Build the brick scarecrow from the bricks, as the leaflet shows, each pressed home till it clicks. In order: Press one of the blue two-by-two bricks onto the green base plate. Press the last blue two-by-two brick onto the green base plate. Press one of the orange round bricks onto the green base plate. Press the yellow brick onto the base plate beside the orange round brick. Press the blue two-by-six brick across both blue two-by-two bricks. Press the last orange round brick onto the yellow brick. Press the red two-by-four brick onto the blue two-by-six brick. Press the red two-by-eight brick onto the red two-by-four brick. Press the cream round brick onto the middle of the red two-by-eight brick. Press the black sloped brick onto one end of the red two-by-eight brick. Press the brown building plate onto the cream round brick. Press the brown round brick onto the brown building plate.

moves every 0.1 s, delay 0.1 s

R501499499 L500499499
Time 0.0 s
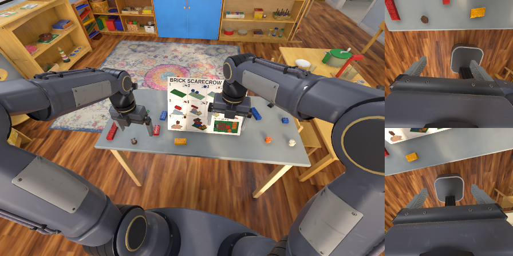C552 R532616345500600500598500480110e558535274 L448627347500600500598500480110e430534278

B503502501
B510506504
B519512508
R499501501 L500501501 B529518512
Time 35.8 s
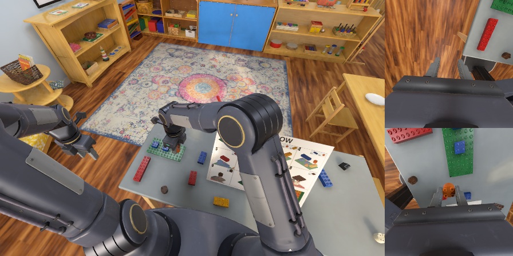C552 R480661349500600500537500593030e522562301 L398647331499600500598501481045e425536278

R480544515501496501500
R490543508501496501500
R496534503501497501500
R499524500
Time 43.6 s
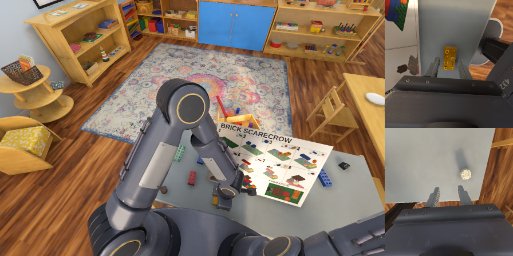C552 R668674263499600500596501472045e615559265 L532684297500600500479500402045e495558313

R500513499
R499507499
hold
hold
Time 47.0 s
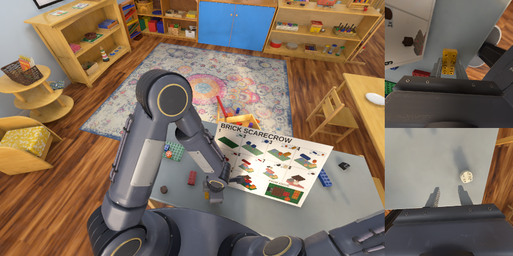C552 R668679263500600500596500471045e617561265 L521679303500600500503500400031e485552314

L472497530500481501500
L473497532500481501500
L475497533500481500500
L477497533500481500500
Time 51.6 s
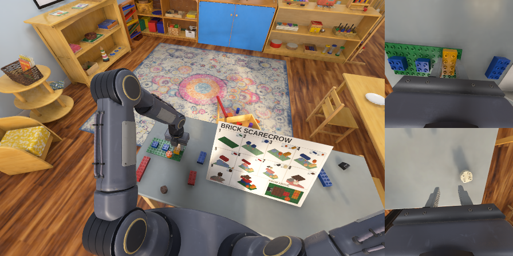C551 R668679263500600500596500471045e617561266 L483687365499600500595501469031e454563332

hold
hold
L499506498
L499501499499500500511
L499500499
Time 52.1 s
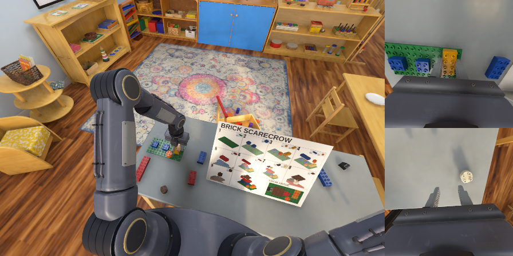C552 R668679263500600500596500471045e617561265 L483687365499600500595501469031e454563331

L499499499
hold
hold
L499498499
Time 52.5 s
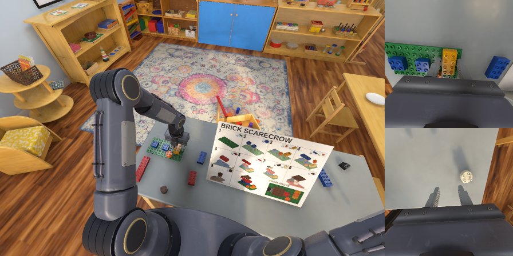C552 R668679263500600500596500471045e617561265 L483686364499600499595500469042e454563331

L499497499501500499475
hold
L499499499
hold
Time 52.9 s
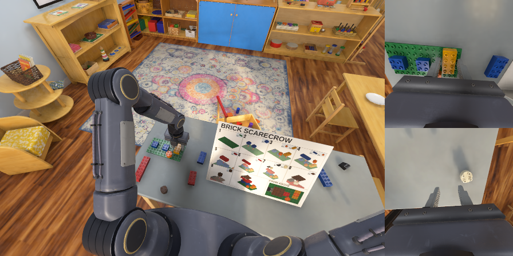C552 R668679263500600500596500471045e617561265 L483686364500600500595500469041e454562331

hold
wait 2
L499498500
L499497500
hold
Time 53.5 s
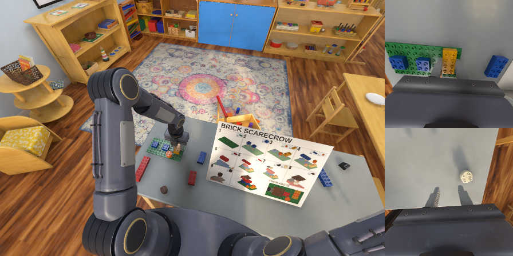C552 R668679263500600500596500471045e617561265 L483685364500600500595500469031e454562330

hold
L499499499
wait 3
L499501499
L498502499
L498502499
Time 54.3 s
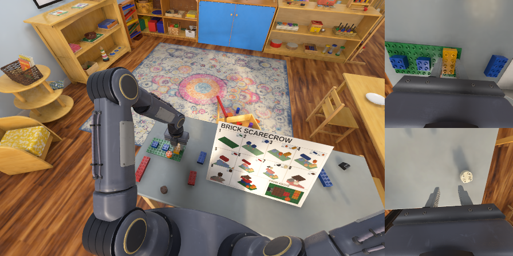C552 R668679263500600500596500471045e617561265 L483685364500600500595500469031e454562330

L498502500
L499502500
L499502499
L499507498
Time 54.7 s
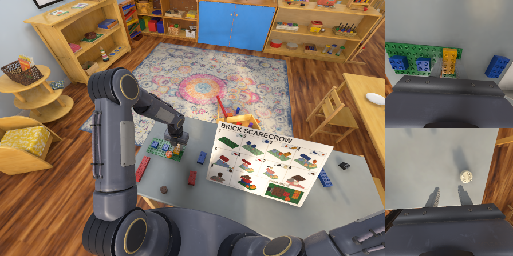C552 R668679263500600500596500471045e617561265 L482686364500600500595500469031e454562331

L499512498e500509506
L499512498
L499511498
R499499500
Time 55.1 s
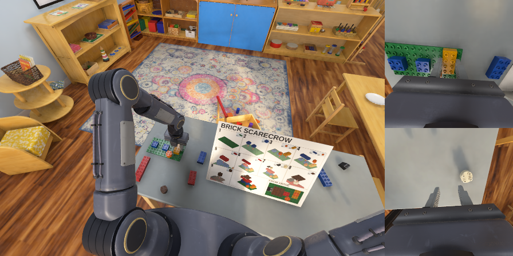C551 R668679264500600500596500471045e617561266 L483687365500600501595500469031e453563332

hold
L499509498
L499505498
L499500499499500500511
L499499499
hold
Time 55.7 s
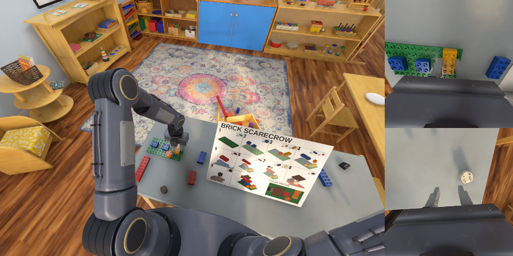C552 R668679263500600500596500471045e617561265 L482686364500600500595500469031e453563331

hold
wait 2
L500498499
L499490499
L497480499
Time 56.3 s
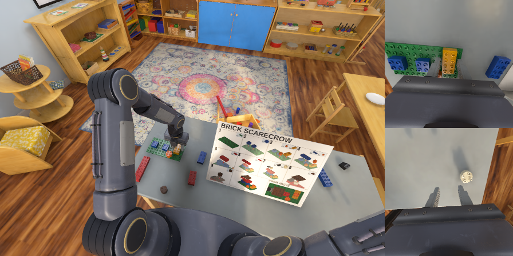C552 R668679263500600500596500471045e617560265 L483686364500600500595500469042e453563331

L486472495
L474471489500499500503
L461474484500498500500
L453478481500497500500
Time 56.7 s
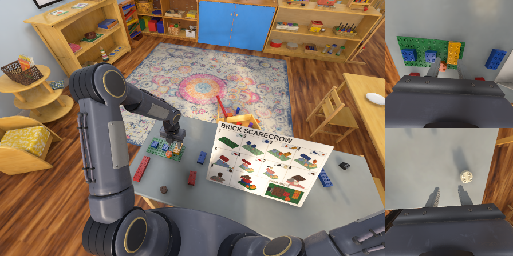C552 R668679263500600500596500471045e617561265 L477676362500600500595500469042e447556324

L449480480
L449480479500498500500
L450481479500498500500
L449480479500498500500
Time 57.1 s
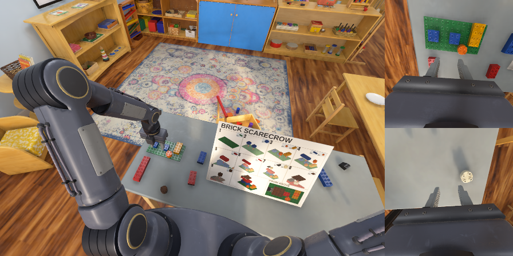C552 R668679263500600500596500471045e617561265 L457667354500600500596500472045e435547311

L450481480500498500500
L449480480500498500500
L450481479499498500500
L449480479499497500500
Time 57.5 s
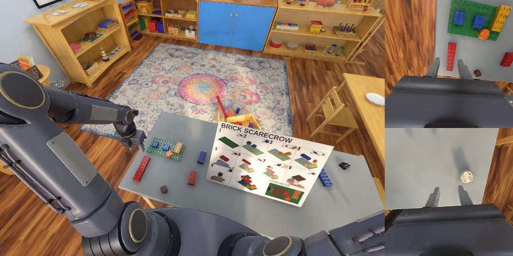C552 R669679263500600500596500471045e617561265 L436659346500600501597500475045e426541296

L449480479
L449480480500498501500
L450481480500498501500
L453483481500498500500
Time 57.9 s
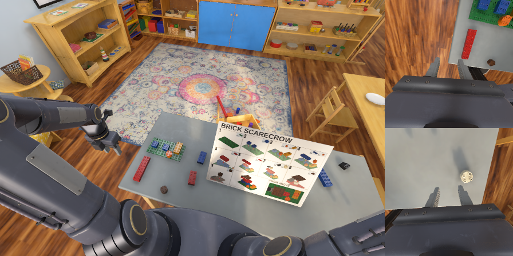C552 R669678263500600500596500471045e617561265 L415651338500600500598500479045e424537283

L463488484
L471493488500499500500
L485500494
L494504498
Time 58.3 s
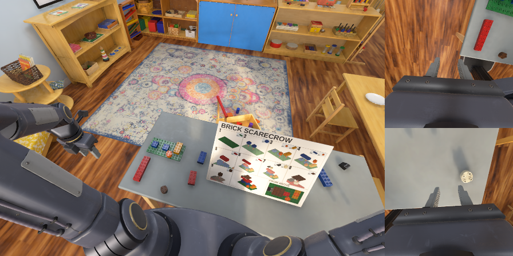C552 R669678263500600500596500471045e617561265 L399645331501600500598499480045e424536277

L500504499
L500501499
hold
hold
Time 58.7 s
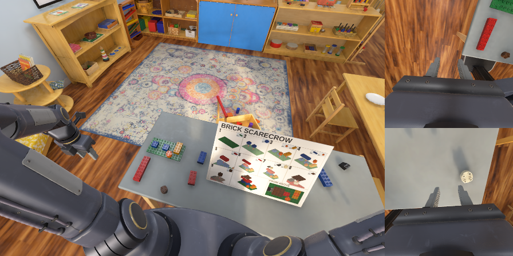C552 R669679263500600500596500471045e617561265 L398647331500600500598500481045e423536278

B500500501
B502498509
B504496525
B507493543
B510491556
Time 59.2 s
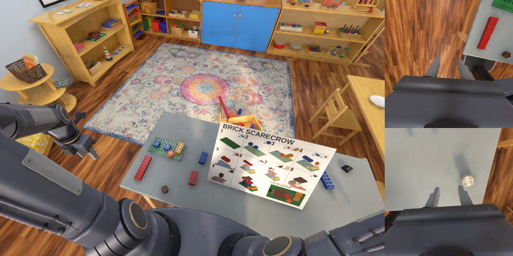C551 R669678263500600500596500471045e617561265 L398647331500600500598500481045e424536278

B512489565
B512488568
B511489565
B509491556
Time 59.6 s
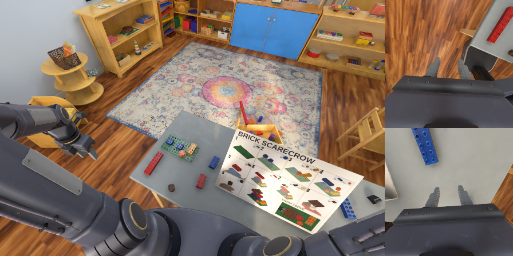C552 R669679263500600500596500471045e617561265 L398647331500600500598500481045e423536278

B507493544
B504496526
hold
hold
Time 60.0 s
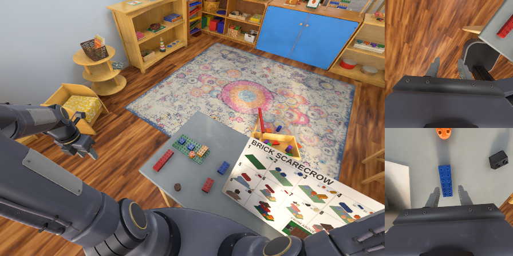C552 R668679263500600500596500471045e617561265 L398647331500600500598500481045e423536278

hold
hold
hold
R497510500
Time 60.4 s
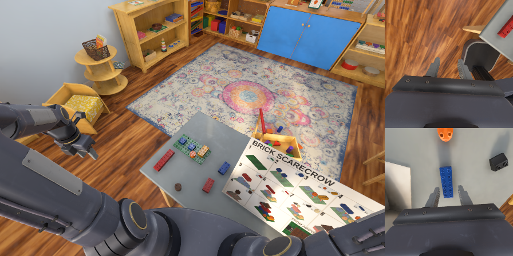C552 R669678263500600500596500471045e617561265 L398647331500600500598500481045e424536278

R495520500
R496521499
R499515499
R499512499
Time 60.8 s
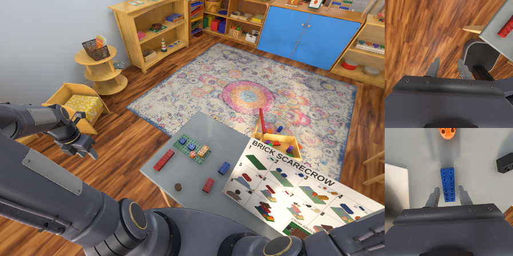C552 R667685264500600500596500471045e620564266 L398647331500600500598500481045e423536278

R499510500
R500505500
hold
hold
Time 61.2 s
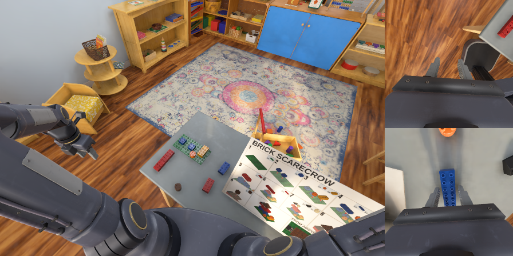C552 R667689264500600500596500471045e622567266 L398647331500600500598500481045e423536278

R499499499501500500471
hold
hold
hold
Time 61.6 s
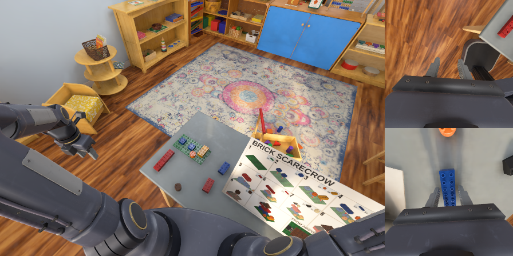C552 R667689264500600501596500471045e622567266 L398647331500600500598500481045e424536278

hold
hold
R500498499
R500491499
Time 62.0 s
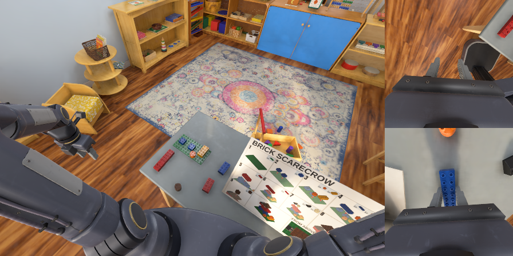C552 R667689264500600501596500471031e622567266 L398647331500600500598500481045e424536278

R500483502
R498476514500498500500
R496474529500495500500
R494478543499491500500
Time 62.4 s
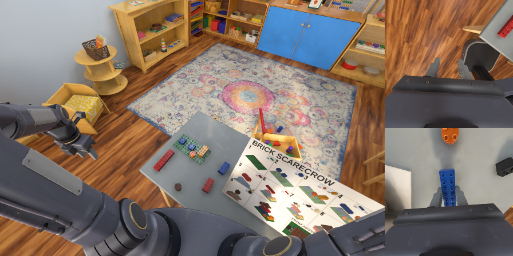C551 R667682268500600501596500473030e619563266 L398647331500600500598500481045e423536278

R493484551499489500500
R493487555500489500500
R491488555501489500500
R485489552501489500500e485499522
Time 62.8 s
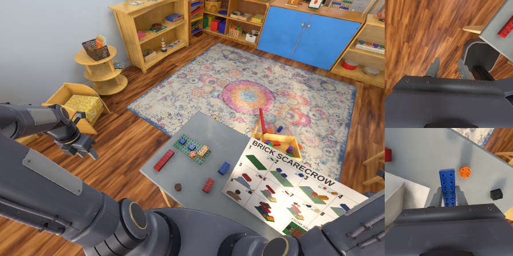C552 R664675289500600500599500488030e613560274 L398647331500600500598500481045e424536278

R478491550500489500500
R471493549500489500500
R466495545500488500500
R461497539501489500500
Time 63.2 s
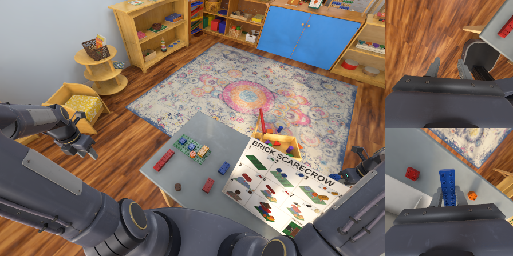C552 R655672310500600500600500505030e606559283 L398647331500600500598500481045e424536278

R457498538501489500500
R455499536500489500500
R453500534500488500500
R453501531500489500500
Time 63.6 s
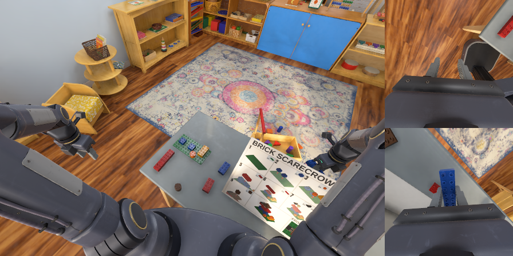C552 R637671326500600500598500521030e597556289 L398647331500600500598500481045e424536278

R451501531500489500500
R452501528500489501500
R451501527500488501500e475500515
R449502527501488500500
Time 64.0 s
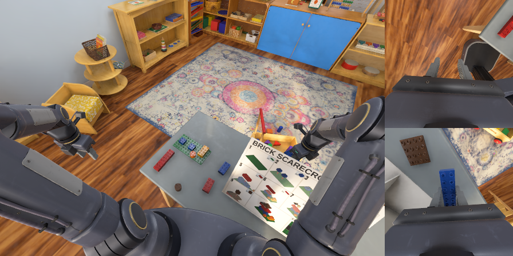C552 R617672339500600500593500537030e588555294 L398647331500600500598500481045e424536278

R450503525501489500500
R449503524500489500500
R448503524500489500500
R447503524500489500500
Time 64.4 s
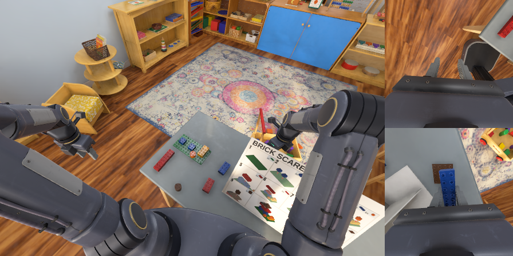C552 R595673350500600500585500552030e578556300 L398646331500600500598500481045e424536278

R449502523500489500500
R449502522500489500500
R447502522501488501500
R448502520501489501500
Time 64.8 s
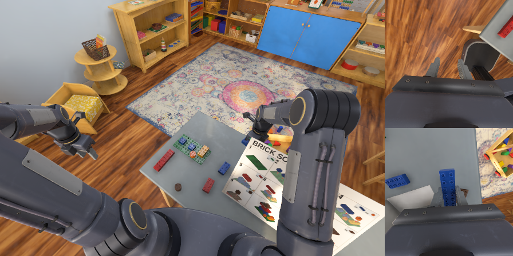C552 R571675362500600500574500567030e564560307 L398647331500600500598500481045e424536278

R447502520500489500500e469511511
R446501519500489500500e467513511
R447501517501490500500
R445501514501494501500
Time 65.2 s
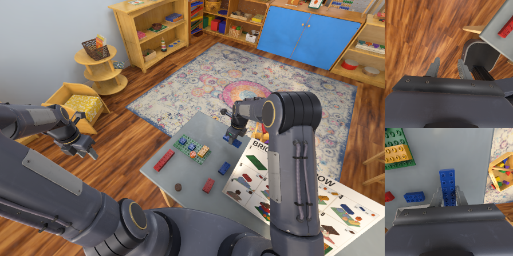C552 R548676370500600500563500578030e551564311 L398647331500600500598500481045e424536278

R445500512
R444499509
R444498505500500500500
R445497499
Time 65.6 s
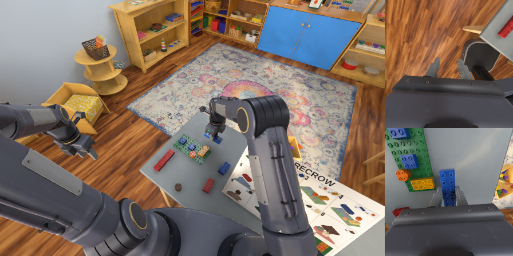C552 R527676374500600500562500579030e542569313 L398647331500600500598500481045e424536277

R445496494
R448496491
R450497491
R463503493
